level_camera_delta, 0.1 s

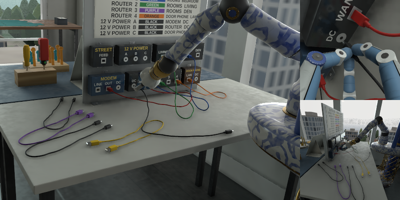R -16 429 1455, -42 59 69, 33 81 -49, 3, tips 0 -5 144, 11 5 146, -11 5 146. Base. Camera 1315, 2 32 95, 100 -7 0

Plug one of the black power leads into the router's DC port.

R499501503497500499505t500508496i472492482m527492482 B500500500
